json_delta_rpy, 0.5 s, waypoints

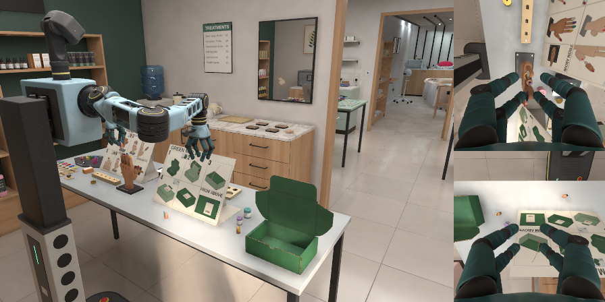R 340 -430 1115, 0 0 -100, 0 100 0, 31, tips 19 -24 131, 19 24 131, -19 24 131, -19 -24 131. L 380 182 1071, 13 1 -99, 99 5 13, 32, tips 19 24 131, 19 -24 131, -19 -12 133, -19 14 134. Base. Camera -562 -1228 1515, 77 56 -30, 59 -81 -1

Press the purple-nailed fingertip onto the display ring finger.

{"right": {"position": {"x": 0.2, "y": -0.2, "z": -0.2}, "thumb": {"thumb_x": 0.0, "thumb_y": -0.1, "thumb_z": -0.5}, "index": {"index_x": 0.0, "index_y": 0.1, "index_z": -0.5}, "middle": {"middle_x": 0.0, "middle_y": 0.1, "middle_z": -0.5}, "ring": {"ring_x": 0.0, "ring_y": -0.1, "ring_z": -0.5}}, "left": {"position": {"x": -0.2, "y": -0.1, "z": -7.7}, "rotation": {"roll": -0.1, "pitch": -0.1, "yaw": 0.0}, "thumb": {"thumb_x": 0.0, "thumb_y": 0.2, "thumb_z": 0.0}, "index": {"index_x": 0.0, "index_y": -0.8, "index_z": 0.0}, "middle": {"middle_x": 0.0, "middle_y": 11.1, "middle_z": -3.9}, "ring": {"ring_x": 0.0, "ring_y": -11.2, "ring_z": -4.1}}, "base": {"forward": 0.0, "left": 0.1, "turn_left": 0.0}}
